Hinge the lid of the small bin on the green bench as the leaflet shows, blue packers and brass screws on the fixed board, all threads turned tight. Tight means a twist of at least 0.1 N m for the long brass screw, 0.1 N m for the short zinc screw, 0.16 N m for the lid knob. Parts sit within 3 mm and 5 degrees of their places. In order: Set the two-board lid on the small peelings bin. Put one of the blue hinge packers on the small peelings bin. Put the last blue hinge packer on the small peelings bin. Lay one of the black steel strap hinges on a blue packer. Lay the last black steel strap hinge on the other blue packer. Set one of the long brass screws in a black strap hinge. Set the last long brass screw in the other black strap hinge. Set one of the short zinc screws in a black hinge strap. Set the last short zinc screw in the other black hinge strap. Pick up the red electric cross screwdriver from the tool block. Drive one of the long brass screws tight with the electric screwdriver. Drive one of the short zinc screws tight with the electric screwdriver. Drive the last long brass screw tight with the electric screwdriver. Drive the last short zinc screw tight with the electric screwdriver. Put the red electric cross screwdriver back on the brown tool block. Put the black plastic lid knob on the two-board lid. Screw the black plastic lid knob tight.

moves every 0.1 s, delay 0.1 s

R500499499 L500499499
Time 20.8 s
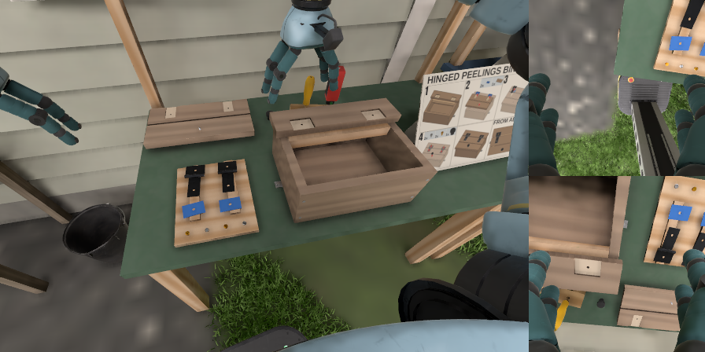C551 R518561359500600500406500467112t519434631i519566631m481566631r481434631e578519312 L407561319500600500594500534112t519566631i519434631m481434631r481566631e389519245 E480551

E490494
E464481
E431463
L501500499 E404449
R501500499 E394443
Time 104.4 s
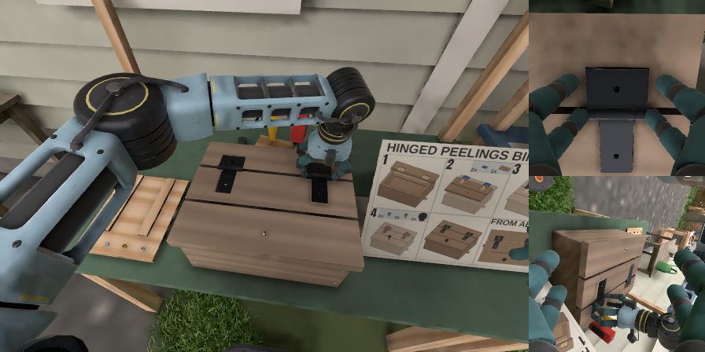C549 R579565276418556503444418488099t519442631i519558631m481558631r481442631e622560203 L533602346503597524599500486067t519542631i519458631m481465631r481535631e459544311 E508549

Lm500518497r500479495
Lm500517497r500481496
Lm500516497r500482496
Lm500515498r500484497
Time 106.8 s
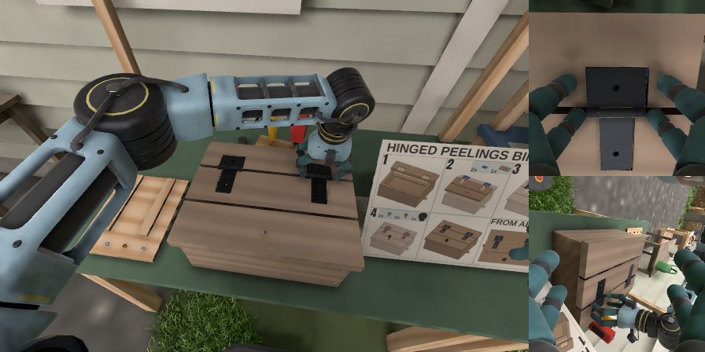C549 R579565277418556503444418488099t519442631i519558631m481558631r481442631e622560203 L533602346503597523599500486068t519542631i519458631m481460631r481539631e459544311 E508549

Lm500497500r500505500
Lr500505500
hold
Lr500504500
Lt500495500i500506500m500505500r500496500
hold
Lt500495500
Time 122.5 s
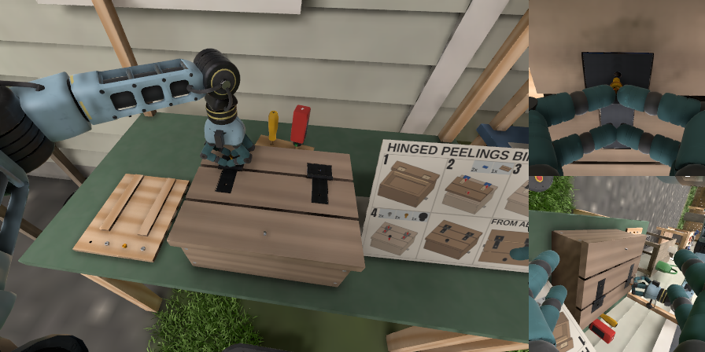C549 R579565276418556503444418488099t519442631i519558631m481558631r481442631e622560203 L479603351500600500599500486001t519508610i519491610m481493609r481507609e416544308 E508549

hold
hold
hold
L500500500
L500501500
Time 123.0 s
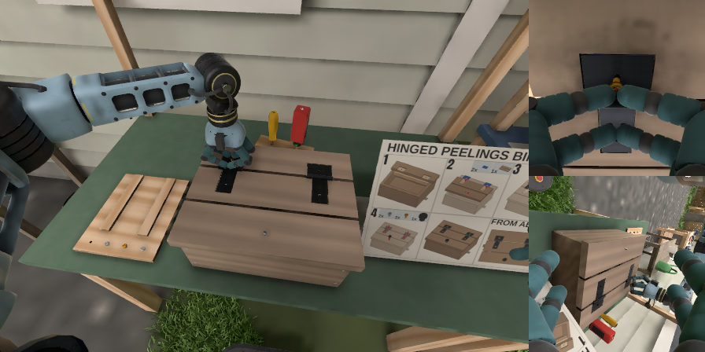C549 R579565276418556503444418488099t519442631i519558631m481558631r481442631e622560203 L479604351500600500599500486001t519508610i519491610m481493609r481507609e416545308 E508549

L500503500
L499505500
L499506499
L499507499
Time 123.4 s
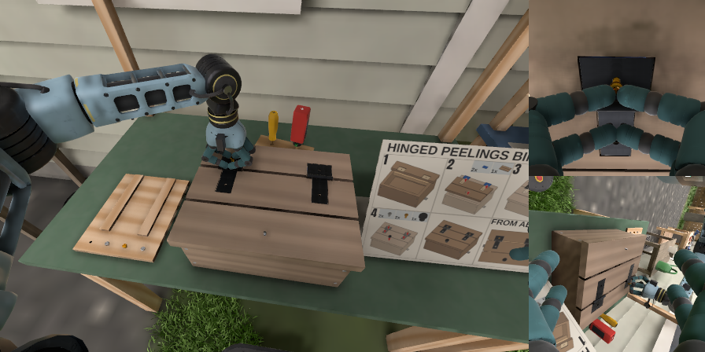C549 R579565276418556503444418488099t519442631i519558631m481558631r481442631e622560203 L479605352500600500599500486001t519508610i519491610m481493609r481507609e417545308 E508549

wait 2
L499500499
L499498499
L499495499
L499492499
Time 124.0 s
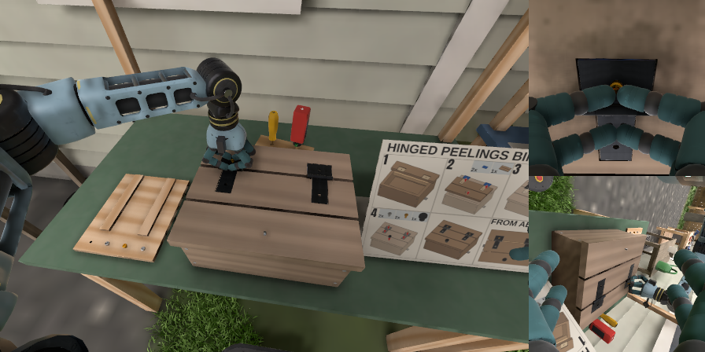C549 R579565277418556503444418488099t519442631i519558631m481558631r481442631e622560203 L479606352500600500599500486001t519508609i519491609m481493609r481507609e417546308 E508549

L499488499
L499486499
Li500501500m500501500r500499500
hold
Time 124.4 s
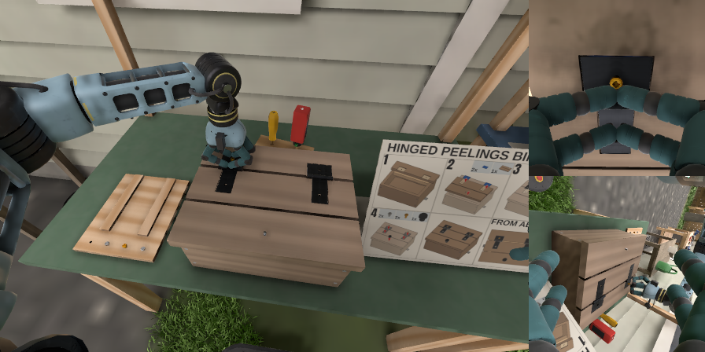C549 R579565276418556503444418488099t519442631i519558631m481558631r481442631e622560203 L479603352500600500599500486000t519507609i519493608m481493609r481507609e416545308 E508549

L499497499
hold
Lm500501499r500499499
hold
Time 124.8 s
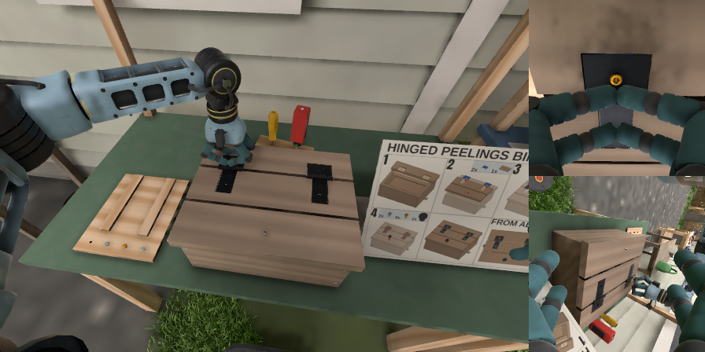C549 R579565276418556503444418488099t519442631i519558631m481558631r481442631e622560203 L479602352500600500599500486000t519507609i519493609m481493609r481507609e417544308 E508549

L497499499
L489496496t500502500i500498500m500498500r500502500
L477493492t500508500i500492500m500492500r500508500
L460491486t500511500i500489500m500489500r500512500
L445490481t500510500i500490500m500490500
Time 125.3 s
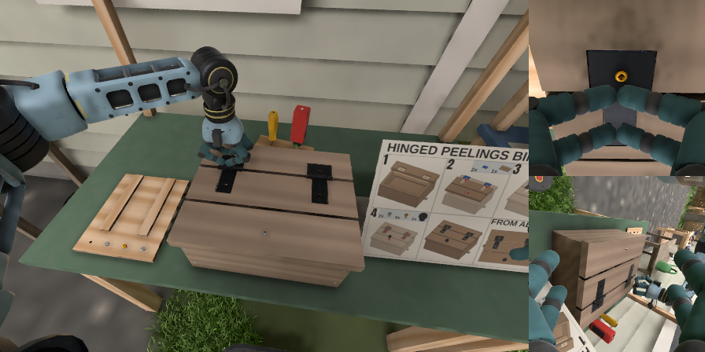C549 R579565276417556503444418488099t519442631i519558631m481558631r481442631e622560203 L477601351500600500599500486002t519509609i519491609m481491609r481509609e414544307 E508549

L435491477
L431492476
L430493475
L430495474
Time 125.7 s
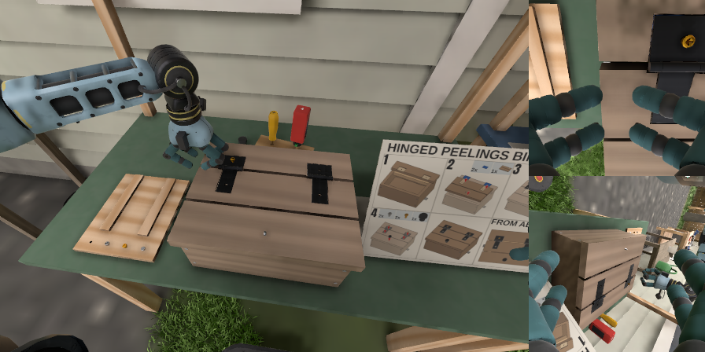C549 R579565276417556503444418488099t519442631i519558631m481558631r481442631e622560203 L460598345500600501599500486021t519519609i519481609m481482609r481519609e400544298 E508549

L432504471
L437516469
L444530466499500500500
L451541465
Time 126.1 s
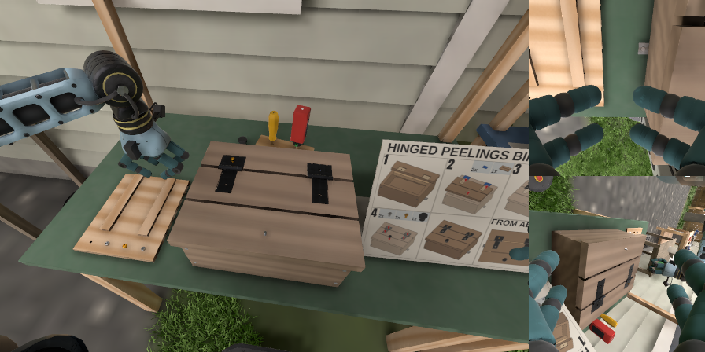C549 R579565277417556503444418488099t519442631i519558631m481558631r481442631e623560203 L440599338500600501599500486022t519519609i519481609m481481609r481519609e386547283 E508549

L457549464
L460552464
L462553464
L463553464
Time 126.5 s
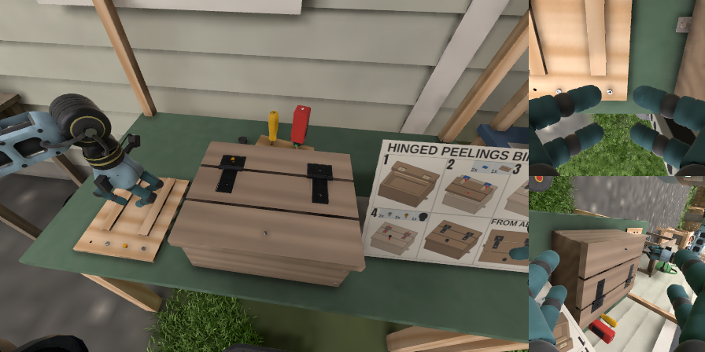C549 R579565277418556503444418488099t519442631i519558631m481558631r481442631e623560203 L426612328501600500599499486022t519519609i519481609m481481609r481519609e378552268 E508549

L463553464
L464551465
L469544470e497503468
L476535476e497503475
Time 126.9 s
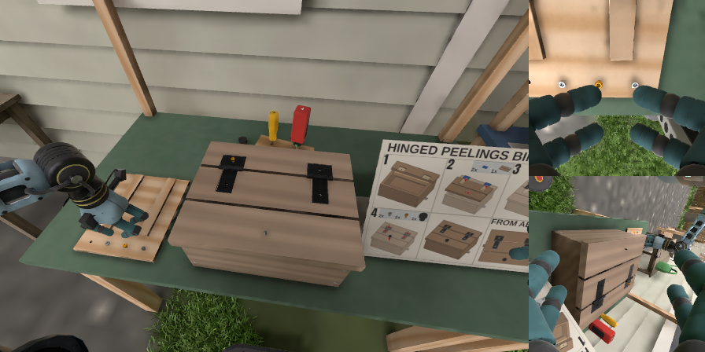C549 R579565277418557503444418488099t519442631i519558631m481558631r481442631e623560203 L414630316501600500599499486022t519519609i519481609m481481609r481519609e374554253 E508549

L484522484
hold
hold
hold
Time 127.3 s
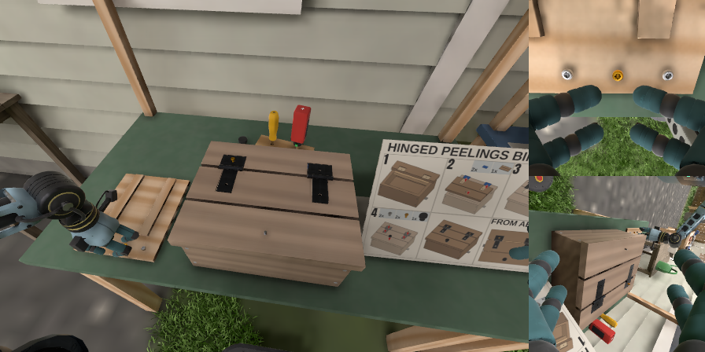C549 R579565277418557503444418488099t519442631i519558631m481558631r481442631e623560203 L409637311500600500599500486022t519519609i519481609m481481609r481519609e374554249 E508549

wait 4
L501499500
hold
hold
L501500500
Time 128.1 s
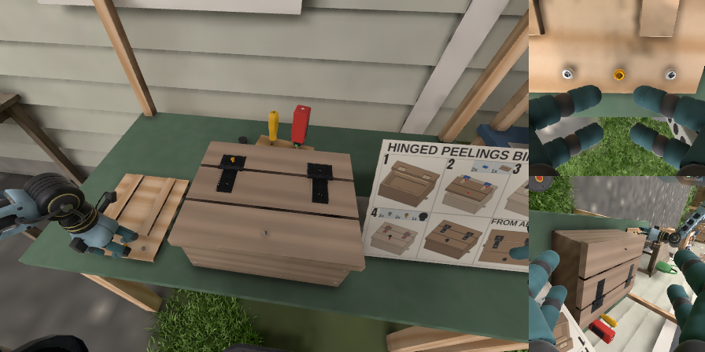C549 R579565277418557503444418488099t519442631i519558631m481558631r481442631e623560203 L409637311500600500599500486022t519519609i519481609m481481609r481519609e374554249 E508549

hold
hold
hold
L501508499501501500500
L501516499
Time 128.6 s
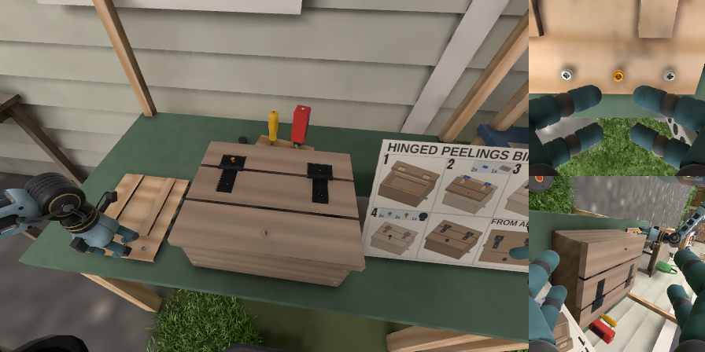C549 R579565277418557503444418488099t519442631i519558631m481558631r481442631e623560203 L409638311500600500599500486022t519519609i519481609m481481609r481519609e374554250 E508549

L501521499
L501520499
L501514499
hold
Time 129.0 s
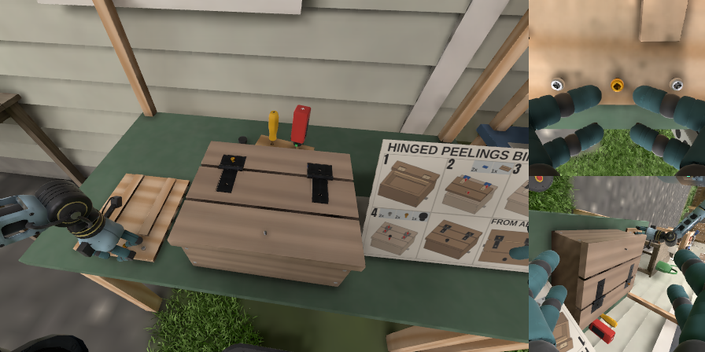C549 R579565277418557503443418488099t519442631i519558631m481558631r481442631e623560203 L409644312500600500599500485022t519519609i519481609m481481609r481519609e374555253 E508549

hold
Lt500495500i500505500m500505500r500495500
hold
Lt500495500i500505500m500505500r500495500
